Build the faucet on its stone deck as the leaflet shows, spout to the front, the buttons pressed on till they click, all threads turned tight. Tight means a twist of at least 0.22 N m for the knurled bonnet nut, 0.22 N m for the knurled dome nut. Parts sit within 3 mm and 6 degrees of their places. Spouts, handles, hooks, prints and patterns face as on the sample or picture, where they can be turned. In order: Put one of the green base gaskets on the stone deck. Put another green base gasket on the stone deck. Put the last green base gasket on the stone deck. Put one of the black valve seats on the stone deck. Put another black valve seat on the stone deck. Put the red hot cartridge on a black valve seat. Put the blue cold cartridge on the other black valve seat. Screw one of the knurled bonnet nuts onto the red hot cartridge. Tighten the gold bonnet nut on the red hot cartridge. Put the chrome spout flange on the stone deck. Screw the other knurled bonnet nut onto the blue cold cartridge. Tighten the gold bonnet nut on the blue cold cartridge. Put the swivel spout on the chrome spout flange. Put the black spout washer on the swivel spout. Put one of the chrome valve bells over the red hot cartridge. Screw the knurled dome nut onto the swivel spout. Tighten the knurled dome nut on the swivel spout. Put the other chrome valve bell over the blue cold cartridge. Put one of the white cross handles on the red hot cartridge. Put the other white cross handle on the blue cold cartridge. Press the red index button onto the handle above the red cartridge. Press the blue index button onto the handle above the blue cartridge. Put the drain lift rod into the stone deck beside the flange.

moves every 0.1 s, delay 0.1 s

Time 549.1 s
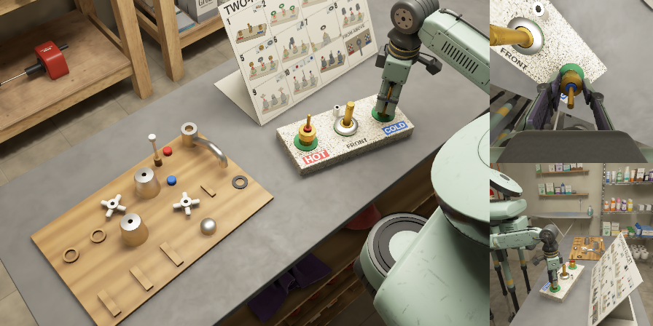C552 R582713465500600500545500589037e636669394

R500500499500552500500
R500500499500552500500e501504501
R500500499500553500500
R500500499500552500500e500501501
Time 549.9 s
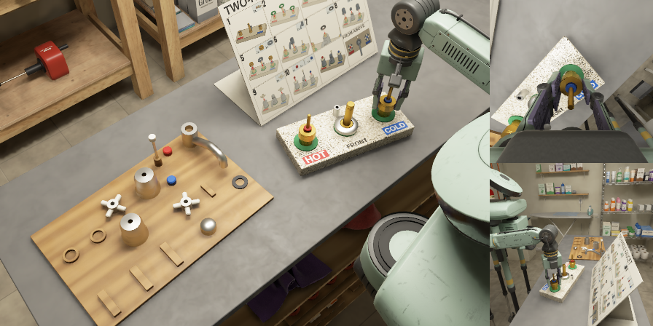C552 R582713465500600500591500458037e636668394

R500500500500551500500e500504503
R500500500500552500500
R500500500500553500500e499497499
R500500500500552500500e500500500
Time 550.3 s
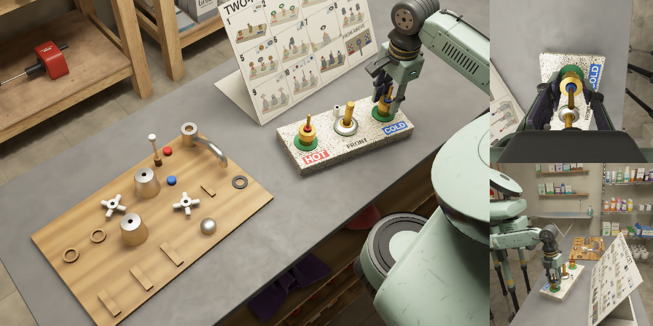C552 R582714465500600500537500407037e636669394

R500500500500552500500
R500500500500553500500e499497500
R500500500500549500500e500501501
R500500500500530500500
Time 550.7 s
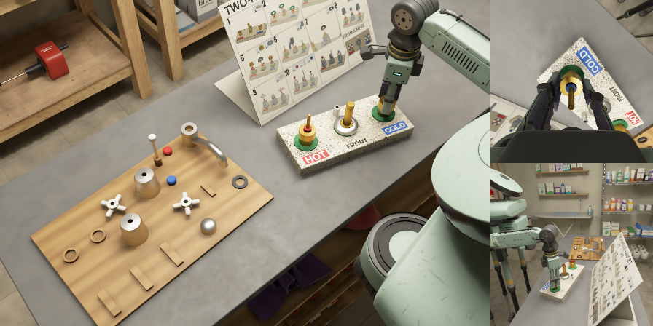C552 R582714465500600500462500407037e636668394

hold
R500499500500502500500
hold
hold
hold
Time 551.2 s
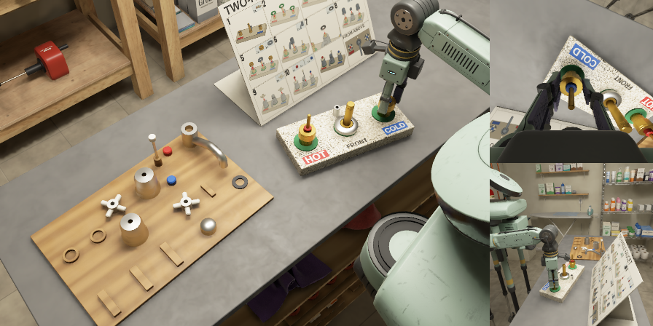C552 R582714465500600500446500416037e636668394

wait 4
R500499500500492500512
R500499500500482500500
R500499500500468500500
R500500500500455500500e502515506
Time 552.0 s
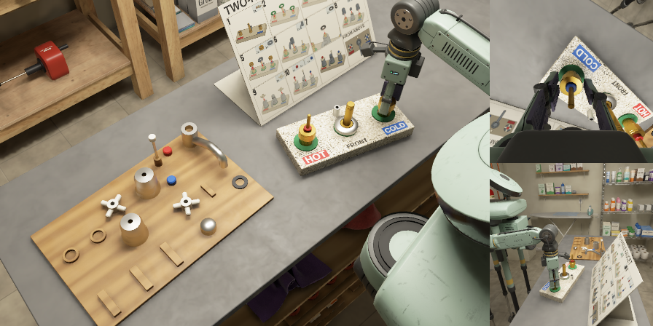C552 R582713465500600500462500407048e636670394

R500500500499449500500
R500501500499448500500e500505503
R500501500500448500500e500498499
R500500500500447500500
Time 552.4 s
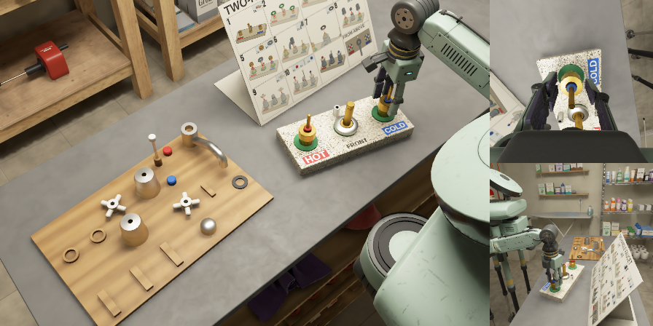C552 R582713465500600500534500406049e637675397

R500500500500447500500e500499500
R500500500500446500500e500497499
R501499499500447500500e500495497
R499500500500448500500e500499499
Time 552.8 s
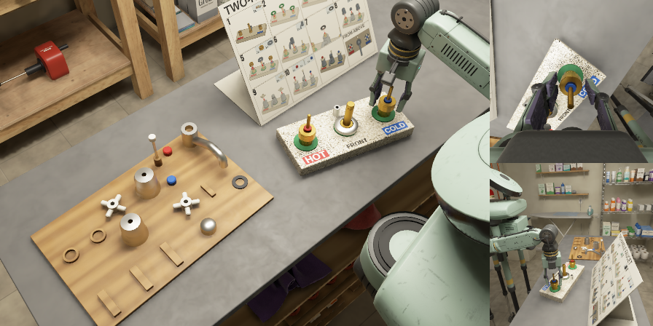C552 R582713464500600500591500457049e637674396

R500500501500448500500e500503502
R500500500500447500500e500499500
R500500500500446500500e500500500
R500500500500448500500e500502501
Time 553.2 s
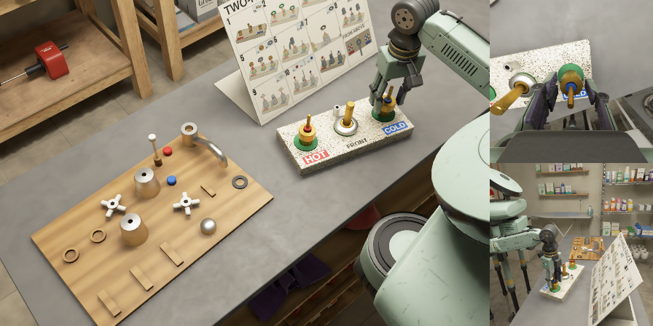C552 R582713465500600500595500532049e637675396

R500500500500447500500e500499499
R500500500500447500500e500501500
R500500500500447500500e500500500
R500500500500448500500e500499500
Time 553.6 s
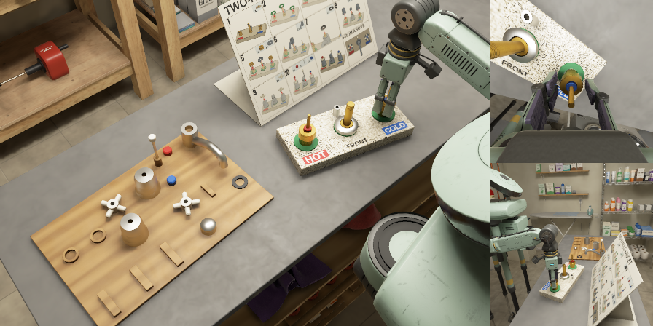C552 R582713464500600500545500589049e637675396

R500500500500447500500e500503502
R500500500500447500500e500498499
R500501500500448500500e500498499
R500500500500448500480e500500500
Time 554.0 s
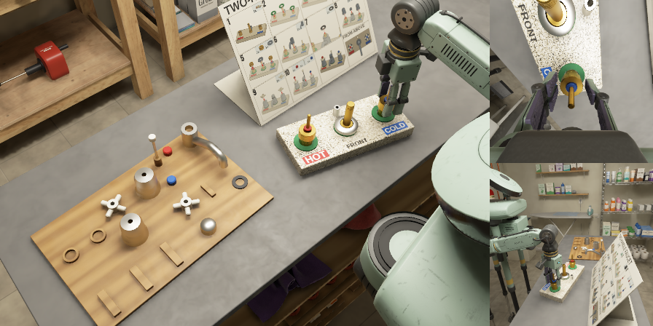C552 R582713465500600500469500595049e637675397

R499500500500448500500e500502501
R500500500500452500500e499495498
R500500500500469500500
hold
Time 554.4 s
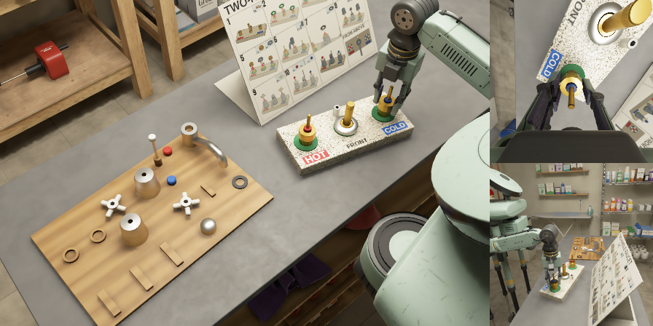C552 R582713465500600500415500552038e637674396

R500500500500498500500
hold
hold
hold
